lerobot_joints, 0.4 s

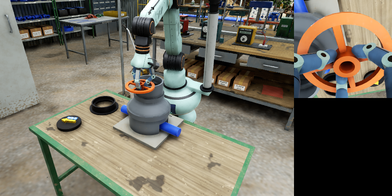R joints -14 -1 100 -5 67 57, 410 89 336, 5 -1 -100, 75 -66 5, 27, tips 0 -18 144, 22 10 146, -20 9 145. Torso joints 143. Base. Camera 1051 607 732, -70 -52 -49, -61 80 1
{"j1.pos": -14.0, "j2.pos": -0.9, "j3.pos": 99.8, "j4.pos": -4.6, "j5.pos": 67.0, "j6.pos": 57.0, "grip.pos": 19, "thumb_x.pos": 0.0, "thumb_y.pos": -18.0, "thumb_z.pos": 143.5, "index_x.pos": 22.0, "index_y.pos": 9.7, "index_z.pos": 145.7, "middle_x.pos": -20.0, "middle_y.pos": 9.0, "middle_z.pos": 145.2, "t1.pos": 143.0, "forward.pos": 0.0, "left.pos": 0.0, "turn_left.pos": 0.0}

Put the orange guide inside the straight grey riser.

{"j1.pos": -11.9, "j2.pos": -14.7, "j3.pos": 115.7, "j4.pos": -4.4, "j5.pos": 64.9, "j6.pos": 54.2, "grip.pos": 9, "thumb_x.pos": 0.0, "thumb_y.pos": -0.2, "thumb_z.pos": 133.9, "index_x.pos": -9.7, "index_y.pos": -6.5, "index_z.pos": 123.8, "middle_x.pos": 11.4, "middle_y.pos": -3.4, "middle_z.pos": 125.2, "t1.pos": 143.0, "forward.pos": -0.1, "left.pos": 0.0, "turn_left.pos": 0.0}
